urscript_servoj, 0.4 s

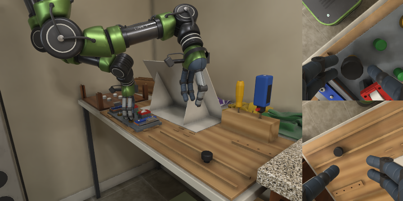R joints 20 0 102 -41 -100 -98, 415 -419 197, 0 0 -100, 35 94 0, 41, tips 0 -29 145, 12 29 146, -12 30 146. L joints -52 9 68 -40 -86 -75, 388 -63 59, 0 0 -100, 68 73 0, 44, tips 0 31 146, 12 -30 146, -12 -30 147. Torso joints 837. Base. Camera -18 -831 366, 54 80 -28, 82 -57 -5
servoj([0.3482, 0.0004, 1.7871, -0.7134, -1.7368, -1.7069]) # right
rq_move(172) # right
set_thumb([0.000, -0.029, 0.145]) # right
set_index([0.012, 0.029, 0.146]) # right
set_middle([-0.012, 0.030, 0.146]) # right
servoj([-0.9156, 0.1627, 1.1852, -0.6913, -1.5046, -1.3053]) # left
rq_move(167) # left
set_thumb([0.000, 0.031, 0.146]) # left
set_index([0.012, -0.030, 0.146]) # left
set_middle([-0.012, -0.030, 0.147]) # left
set_torso([0.837])
set_base([0.000, 0.000, 0.0000])

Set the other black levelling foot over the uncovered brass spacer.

servoj([0.3690, -0.0022, 1.7430, -0.7025, -1.6625, -1.7254]) # right
rq_move(165) # right
set_thumb([0.000, -0.031, 0.145]) # right
set_index([0.012, 0.030, 0.146]) # right
set_middle([-0.012, 0.030, 0.147]) # right
servoj([-0.7972, 0.0306, 1.5033, -0.6899, -1.6583, -1.4118]) # left
rq_move(166) # left
set_thumb([0.000, 0.032, 0.146]) # left
set_index([0.012, -0.029, 0.146]) # left
set_base([0.000, 0.000, 0.0001])
